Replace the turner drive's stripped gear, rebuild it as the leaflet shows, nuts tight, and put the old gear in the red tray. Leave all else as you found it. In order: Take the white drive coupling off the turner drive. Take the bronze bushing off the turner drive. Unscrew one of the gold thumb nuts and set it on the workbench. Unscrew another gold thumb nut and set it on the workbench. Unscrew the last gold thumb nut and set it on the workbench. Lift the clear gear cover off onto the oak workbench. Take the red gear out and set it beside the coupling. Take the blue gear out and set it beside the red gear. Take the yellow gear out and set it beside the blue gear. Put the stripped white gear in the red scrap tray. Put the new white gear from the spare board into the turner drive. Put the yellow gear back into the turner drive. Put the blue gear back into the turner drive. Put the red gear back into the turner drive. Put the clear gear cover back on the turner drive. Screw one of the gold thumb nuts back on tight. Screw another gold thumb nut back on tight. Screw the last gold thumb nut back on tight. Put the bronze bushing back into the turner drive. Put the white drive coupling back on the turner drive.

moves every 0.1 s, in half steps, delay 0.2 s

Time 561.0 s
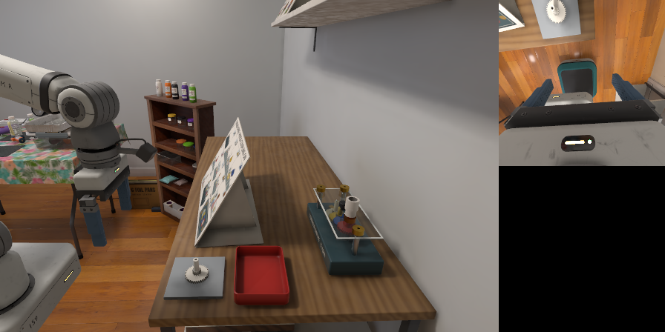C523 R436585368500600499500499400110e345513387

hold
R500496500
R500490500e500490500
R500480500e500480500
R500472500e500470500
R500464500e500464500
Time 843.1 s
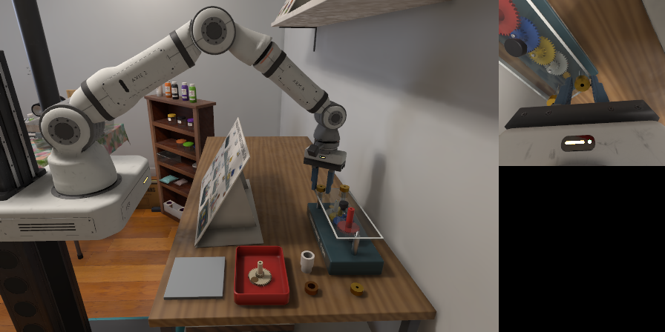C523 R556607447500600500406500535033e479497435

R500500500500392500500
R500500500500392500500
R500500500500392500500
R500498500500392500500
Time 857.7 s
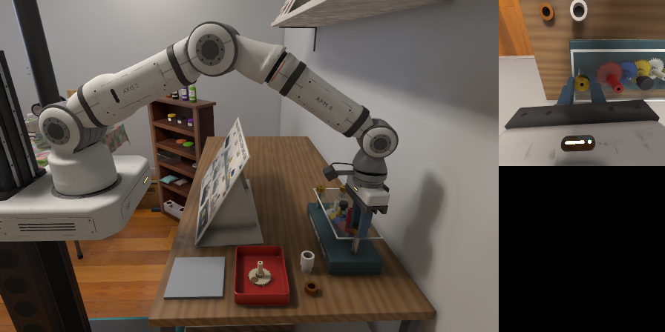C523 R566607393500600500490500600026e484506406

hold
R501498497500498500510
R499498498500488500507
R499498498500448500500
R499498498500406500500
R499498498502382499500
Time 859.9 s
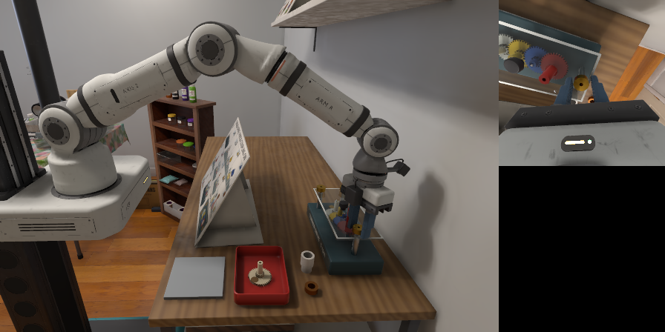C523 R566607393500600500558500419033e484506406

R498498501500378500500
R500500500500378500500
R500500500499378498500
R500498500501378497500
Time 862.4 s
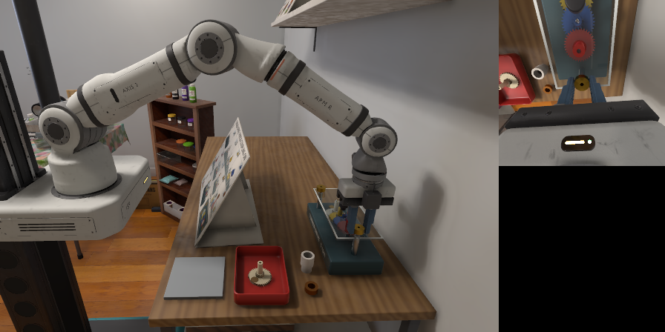C523 R566606393501600500600499492027e483506407

R499500498501622502500
R499500498501622502500
R497500499499622503500
R497500499499622503500
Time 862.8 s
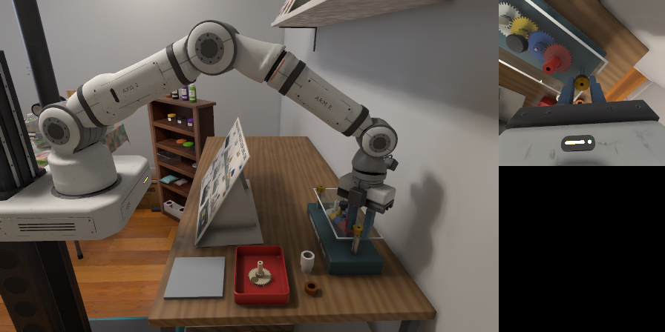C523 R566606393501600500548500412027e483506406

R497500499501622502500
R497500499501624502500
R497500499501624502500
R497500499501622502500
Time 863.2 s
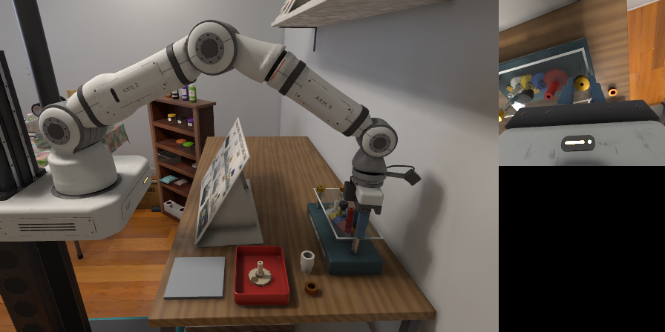C523 R566607393500600500473500404027e483506407

R497500499501622502500
R497500499499622503500
R497500499498622501500
R499500498498622501500
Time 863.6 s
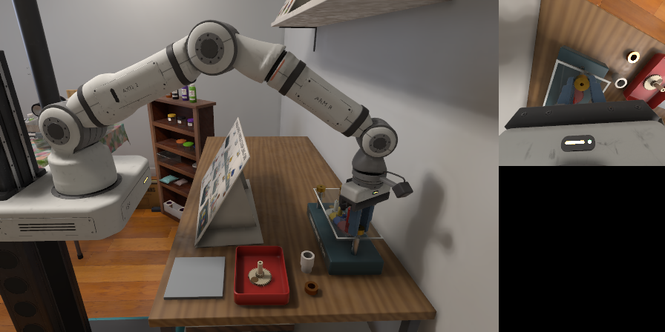C523 R566607393500600500404500471027e483506406

R499500498499622503500
R499500498501622502500
R499500498499622503500
R499500498499622503500
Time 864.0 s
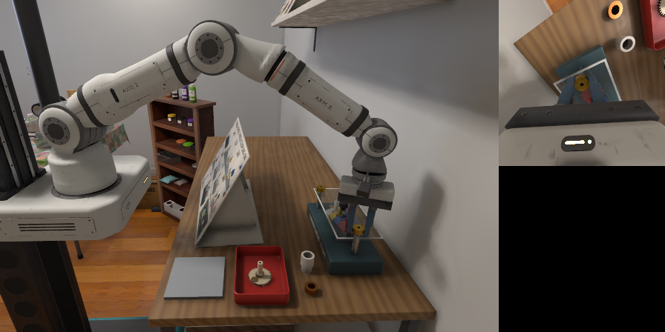C523 R566607393500600500411500546027e483506406

R499500498499614503500
R499500498500574500500
hold
hold
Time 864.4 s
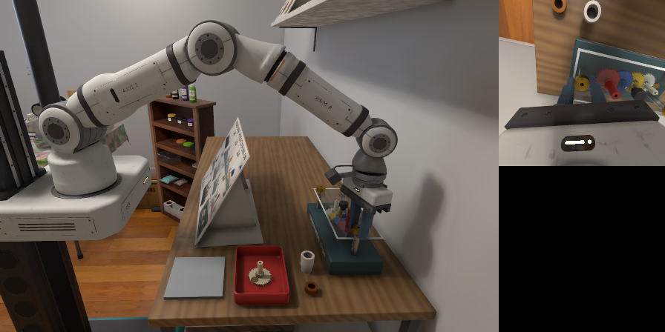C523 R566607393500600500477500597027e483506406

R499500498500500500500
hold
hold
R499500498500498500510
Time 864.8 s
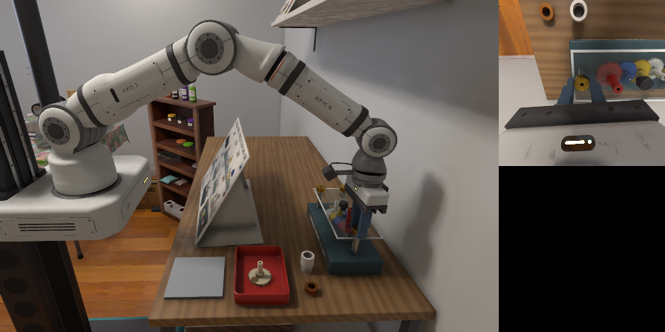C523 R566607393501600500490500600027e483506406

R499500498500488500507
R499500498500448500500
R500500500500406500500
R500500500500384500500
R498500501500378500500
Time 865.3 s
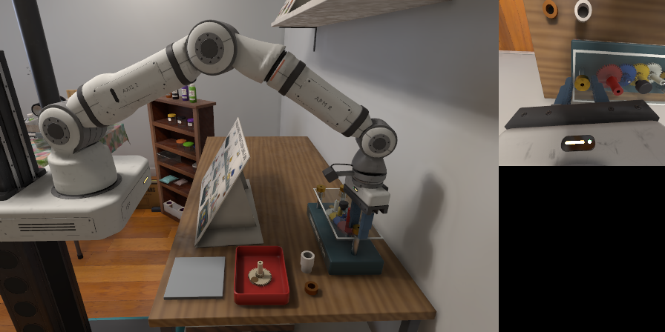C523 R566607392500600500476500597037e483506406

R500498500500378500500
R500498500502378499500
R500500500502378499500
R500500500500378500500
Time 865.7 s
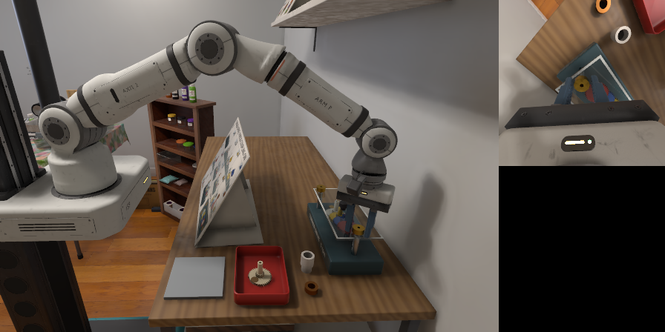C523 R566607392500600500406500535034e483506406

R500498500500378500500
R498500501502378499500
R498500501502378499500
R500500500500378500500
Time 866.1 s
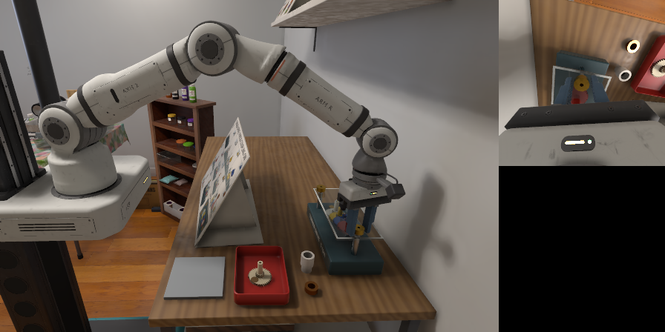C523 R566607393500600500409500459034e484506406

R500500500499378498500
R500500500500378500500
R500498500500378500500
R500500500502378499500
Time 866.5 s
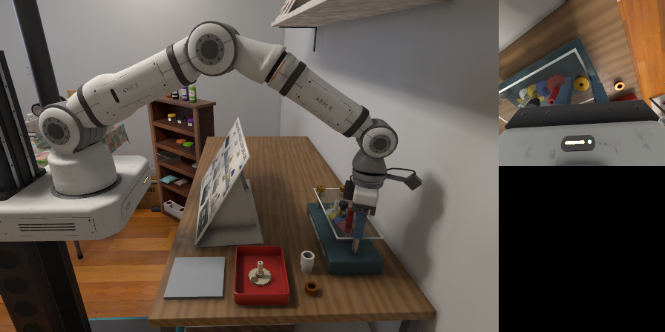C523 R566607393500600500484500401034e483506406

R500500500502378499500
R499498498500378500500
R498500501499378498500
R498500501501378497500
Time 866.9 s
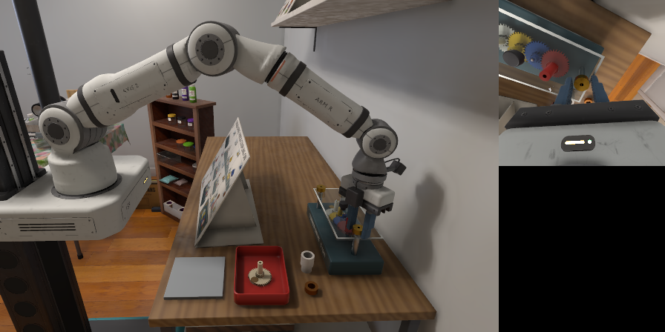C523 R566607392500600500567500425034e484506406

R500500500502378499500
R499498498500378500500
R500500500500378500500
R500500500499378498500
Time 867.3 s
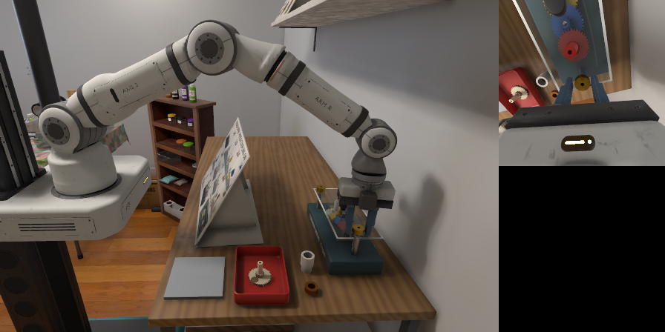C523 R566607393500600500600500504034e484506406

R500500500501378497500
R500500500502384499500
R500498500500426500500
R500500500500472500500
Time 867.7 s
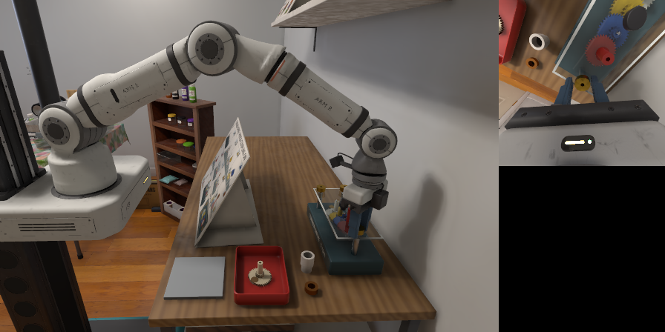C523 R566607393500600500568500573034e483506406

hold
hold
R499500498500502500467
hold
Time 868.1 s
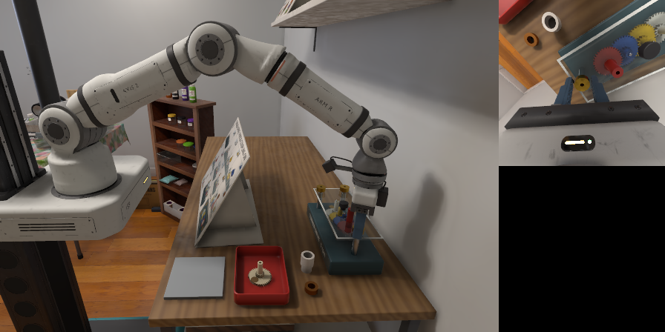C523 R566607393500600500541500591034e484506406

R498498501500504500500
R499498498500512500500
R499498498500550500500
R499498498498590501500
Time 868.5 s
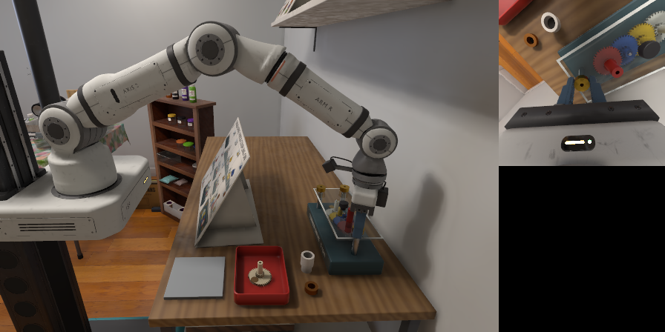C523 R566607393500600500543500590027e484506406

R499498498498614501500
R499498498498620501500
R499498498499622503500
R499498498499622503500
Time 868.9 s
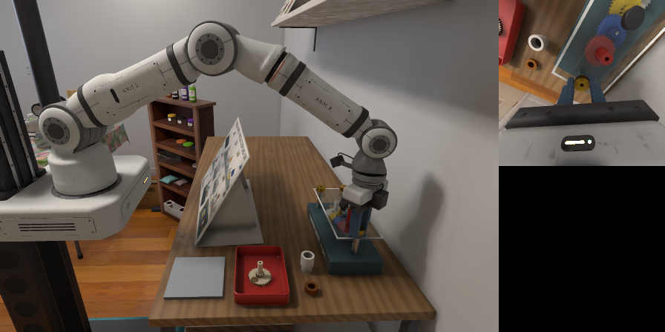C523 R566607393501600500583499555026e483506406

R499498498499622503500
R499498498499622503500
R499498498499622503500
R499498498499622503500
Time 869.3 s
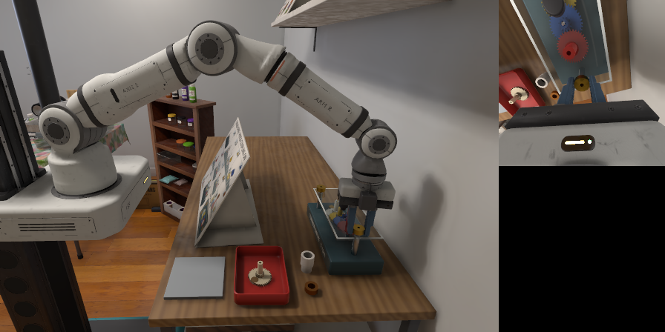C523 R566607393501600500592499460026e483506406

R499498498499622503500
R499498498501622502500
R499498498501622502500
R499498498501622502500
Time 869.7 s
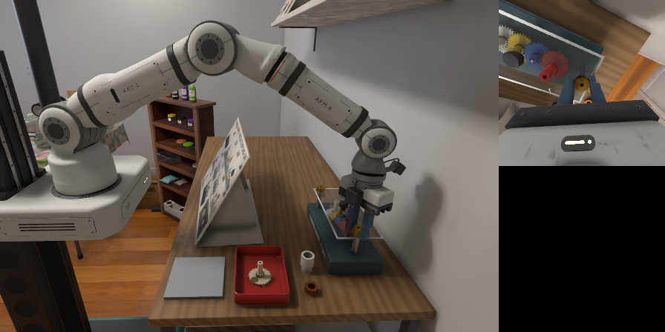C523 R566607393500600500527500404026e483506407

R499498498501624502500
R499500498501624502500
R499500498501622502500
R499500498501622502500
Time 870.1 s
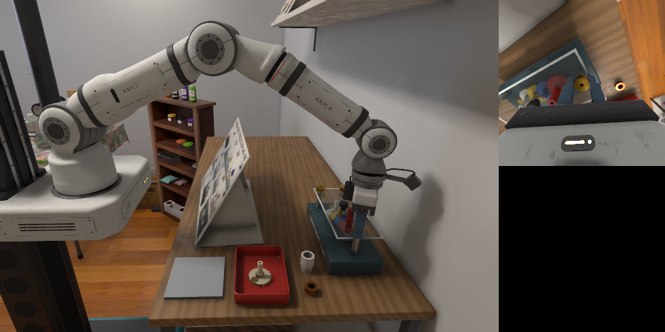C523 R566607393500600500452500412026e484506407

R499500498500622500500
R499500498498622501500
R499500498499622503500
R499500498499622503500
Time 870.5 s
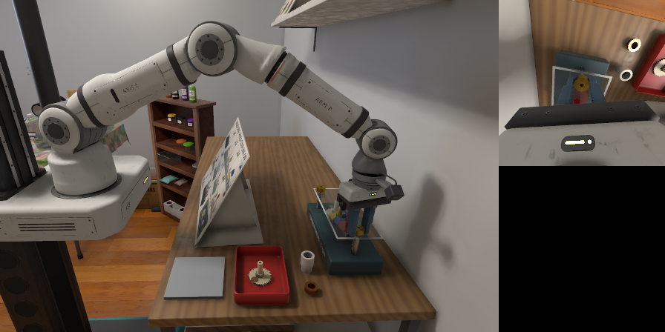C523 R566607393500600500402501482026e484506406

R499500498499622503500
R499500498499622503500
R499500498499622503500
R499500498501614502500
